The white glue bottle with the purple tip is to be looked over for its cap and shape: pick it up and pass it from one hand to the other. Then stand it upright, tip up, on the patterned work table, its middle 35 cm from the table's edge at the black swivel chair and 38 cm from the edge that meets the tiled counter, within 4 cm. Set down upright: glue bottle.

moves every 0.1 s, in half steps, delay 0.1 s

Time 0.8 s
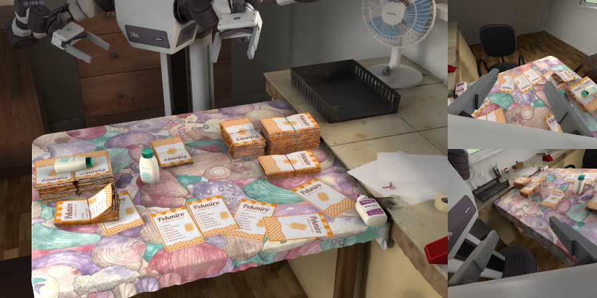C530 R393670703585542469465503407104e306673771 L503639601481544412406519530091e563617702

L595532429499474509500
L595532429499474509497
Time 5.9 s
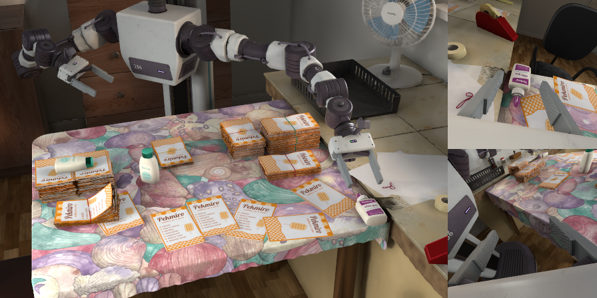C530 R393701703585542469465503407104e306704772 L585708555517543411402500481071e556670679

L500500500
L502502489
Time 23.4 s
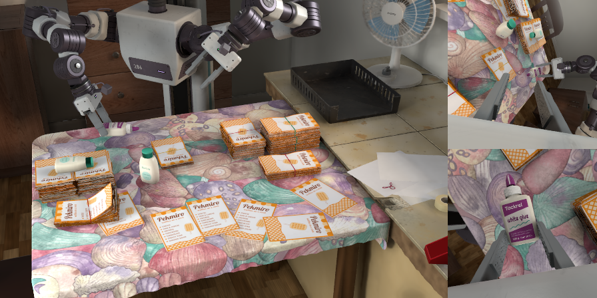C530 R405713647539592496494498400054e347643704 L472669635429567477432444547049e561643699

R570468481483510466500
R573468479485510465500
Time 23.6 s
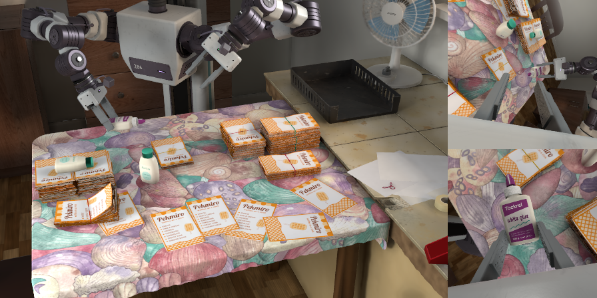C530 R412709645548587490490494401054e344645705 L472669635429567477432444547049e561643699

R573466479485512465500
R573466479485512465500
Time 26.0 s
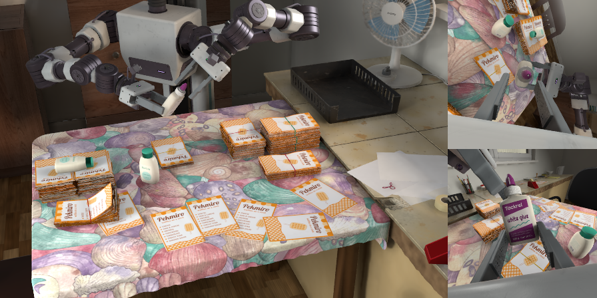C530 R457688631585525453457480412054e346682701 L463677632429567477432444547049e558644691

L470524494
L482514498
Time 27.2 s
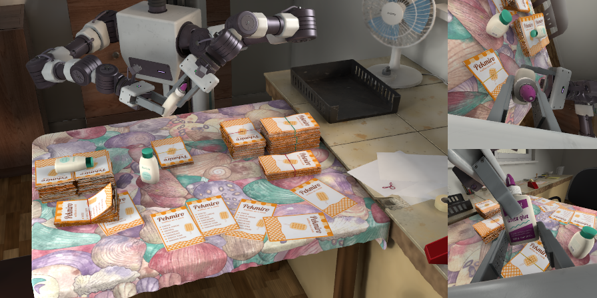C530 R457688631585524453457481412054e346683701 L456683630429567477432444547031e555644686

hold
hold
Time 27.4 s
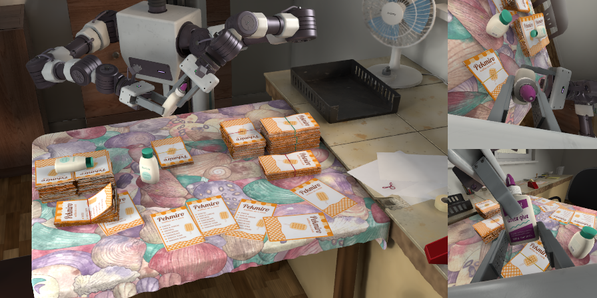C530 R457688631585524453457481412054e346683701 L456683630429567477432444547030e555644686

hold
R499498503500500500520
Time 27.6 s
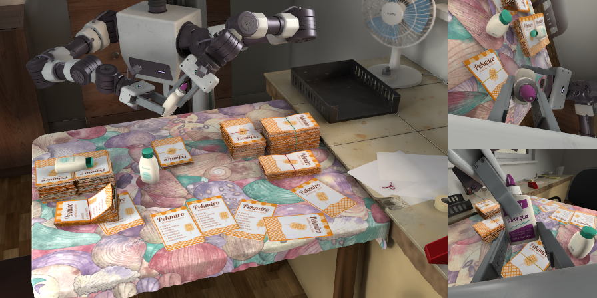C530 R457688631585524453457481412054e346683701 L456683630429567477432444547030e555644686

hold
hold
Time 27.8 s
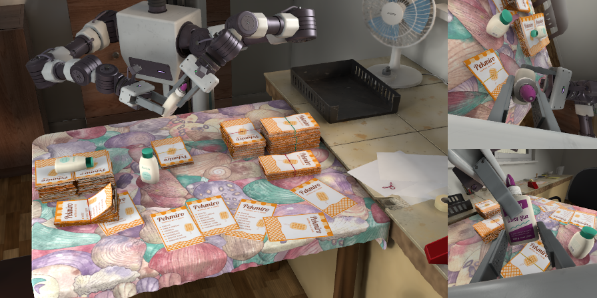C530 R457688631585525453457481412059e346683701 L456684630429567477432444547030e555644686

hold
hold
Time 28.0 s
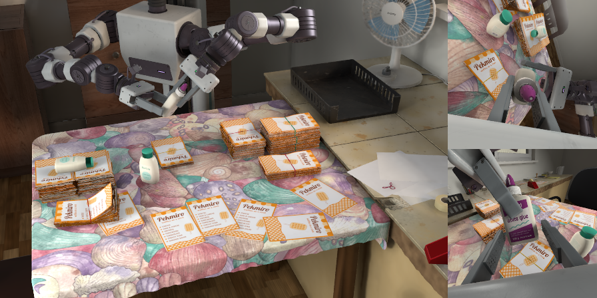C530 R457688631585525453457481412074e346683701 L456684630429567477432444547030e555644686

hold
R492496507
R480492514
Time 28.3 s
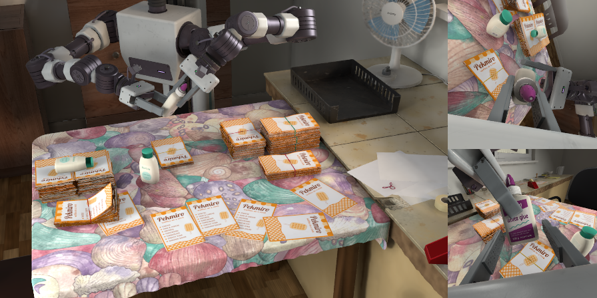C530 R457688631585525453457481412074e346683701 L456684630429567477432444547030e555644686

R462486525 L505502496499500496500
R446484533 L513508483498500490500
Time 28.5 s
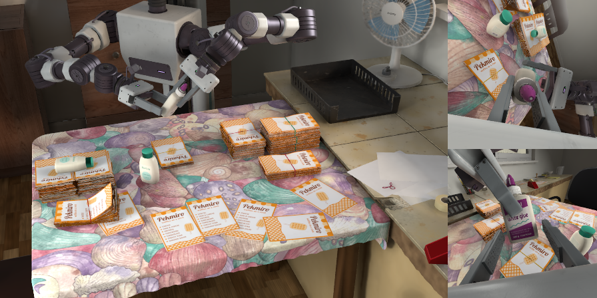C530 R455688632585525453457481412074e344683701 L456684630429567477432444547030e555644686

R449488529503500501500 L527518462496500482500
R468496518505498502500 L542530440495500474500
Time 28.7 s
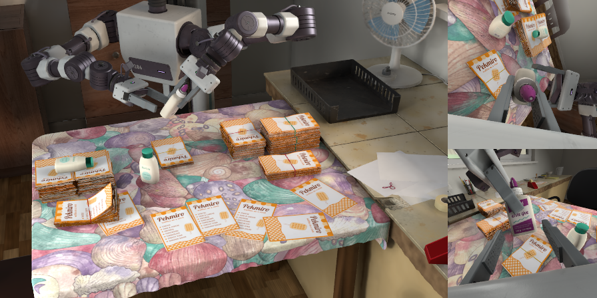C530 R450686634585524453456481412074e339682704 L457684628431569477430446547030e555642686

R488500509506498504500 L555538422493500469500
L559540417491500465500
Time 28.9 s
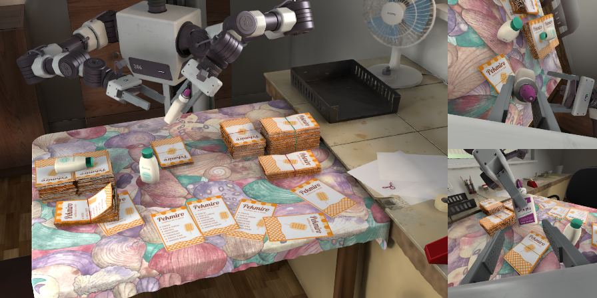C530 R446686637585526453457482412074e336681706 L461687623437574476426453548030e551636685

L561540416491500463500
L559536418491500463500
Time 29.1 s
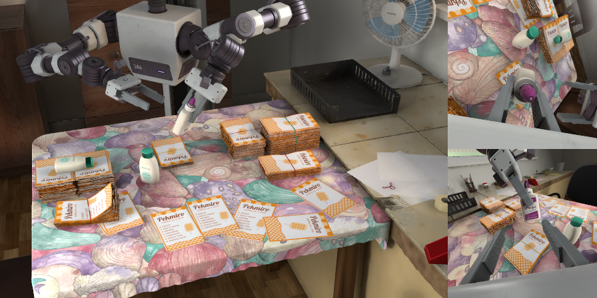C530 R446686636584528454457483411074e336680706 L467692614446580474421463550030e546630682

L559536418491500463500
L561536416491500463500
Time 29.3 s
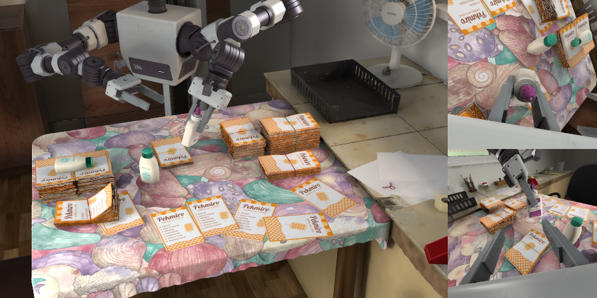C530 R446686637584528454457483411074e336680706 L473696606457586472418475551030e539624678

L554542427492500467500
L541552444493500475500
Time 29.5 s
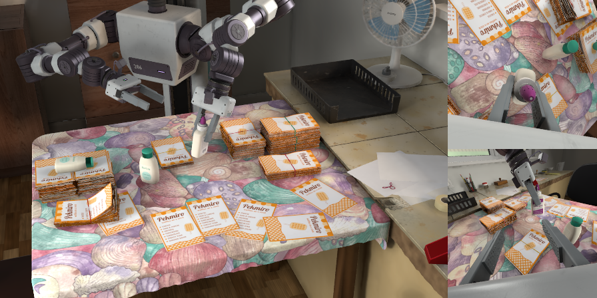C530 R446686637584528454457483411074e336680706 L479700597468590470415487552030e532621674

L527558464494498485500
L514556486
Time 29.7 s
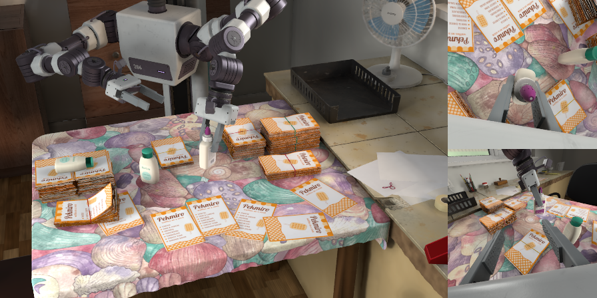C530 R446686636584528454457483411074e336680706 L483705591477592468415496552030e526620669

L504546499
L500530504
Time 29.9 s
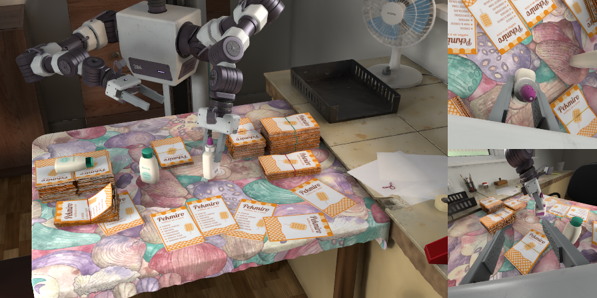C530 R446686636584528454457483411074e336680706 L485711588479592467414499551030e526623667

L500516504499500498500
hold
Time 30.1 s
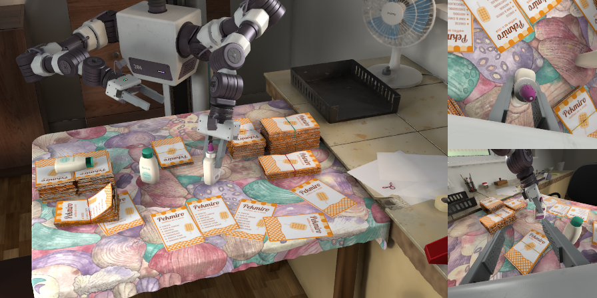C530 R446686637584528454457483411074e336680706 L485715588479592467414499551030e526624666

hold
hold
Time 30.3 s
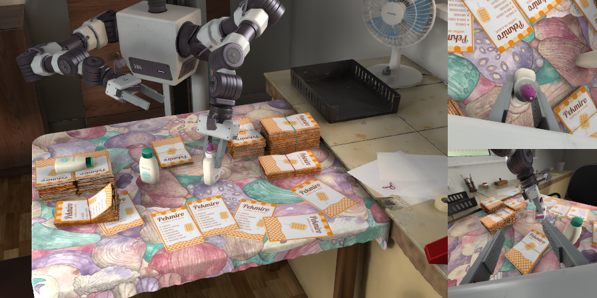C530 R446686637584528454457482411074e336680706 L485715588480592466414500551030e526624665

hold
L501510504
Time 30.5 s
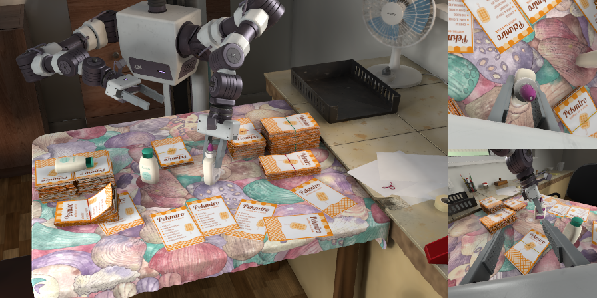C530 R446686637584528454457483411074e336680706 L485715588480592466414500551030e526624665

L501510504500500500520
hold
hold
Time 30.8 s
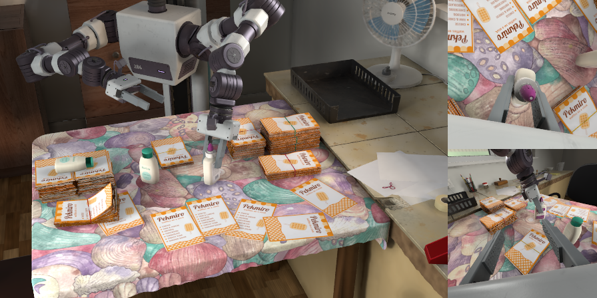C530 R446686637584528454457483411074e336680706 L485715588480592466414500552031e526625665

L499498503
hold
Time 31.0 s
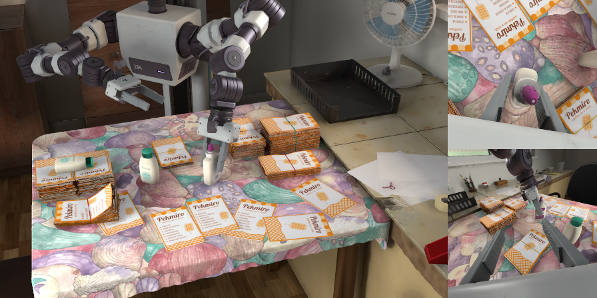C530 R446687636584528454457483411074e336680706 L485717588480592467414500552044e526625665

hold
L501494502
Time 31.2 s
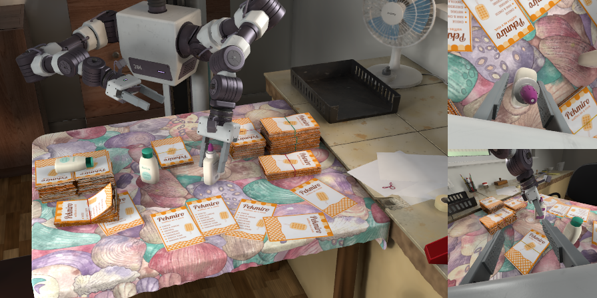C530 R446686637584528454457483411074e336680706 L485716588480592466414500552050e526625665

L503482508
L507462514
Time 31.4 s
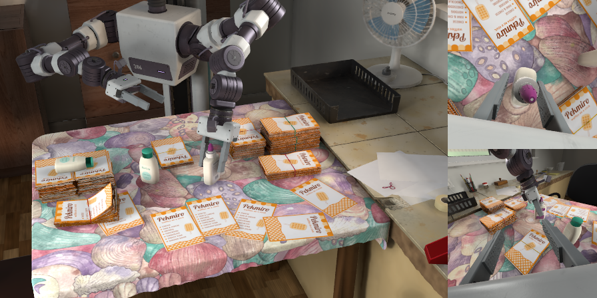C530 R446686637584528454457483411074e336680706 L485716588480592466414500552050e526625665

L511438524
L515424529500500500503
